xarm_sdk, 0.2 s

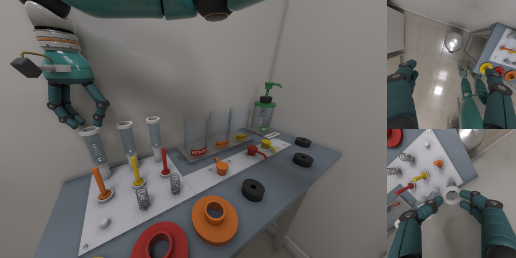R 569 -88 184, 2 0 -100, 70 72 1, 31, tips 0 -25 146, 12 24 147, -12 24 146. L 490 290 369, 0 0 -100, 0 -100 0, 126, tips 0 75 145, 12 -74 147, -12 -74 147. Base. Head -45 24. Camera 174 -65 294, 65 -64 -41, -70 -71 0
right.set_servo_cartesian([569.3, -87.8, 183.9, 179.2, 0.5, 135.7])
right.set_gripper_position(212)
right.move_thumb(0.0, -25.0, 145.7)
right.move_index(11.5, 23.6, 146.8)
right.move_middle(-11.5, 23.6, 146.3)
left.set_servo_cartesian([489.7, 289.8, 369.0, -179.9, 0.0, 0.0])
left.set_gripper_position(850)
left.move_thumb(0.0, 75.1, 145.4)
left.move_index(11.5, -74.1, 146.5)
left.move_middle(-11.5, -74.1, 146.5)
base.move(0.0, 0.0, 0.0)
head.move(-44.6, 23.9)

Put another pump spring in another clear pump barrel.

right.set_servo_cartesian([559.4, -90.4, 197.3, 179.5, 0.5, 140.3])
right.set_gripper_position(215)
right.move_thumb(0.0, -25.5, 145.6)
right.move_index(11.5, 24.1, 146.8)
right.move_middle(-11.5, 23.7, 146.3)
left.set_servo_cartesian([489.6, 289.9, 369.2, -179.9, 0.0, 0.0])
base.move(-0.1, 0.0, 0.0)
head.move(-44.5, 24.0)
